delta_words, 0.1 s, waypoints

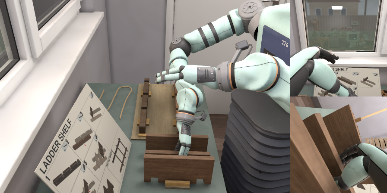R 107 711 757, -34 93 -11, 4 -10 -99, 34, tips 13 16 104, 18 63 105, 3 62 105. L 75 348 637, -43 60 67, 90 30 31, 81, tips 13 10 103, 18 -89 104, 3 -89 105. Base. Camera 764, 0 53 85, 100 1 0

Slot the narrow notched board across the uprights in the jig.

R up 2 close 1t500500500i501499500m501499499 L away 1 tipaway 0 B500500500
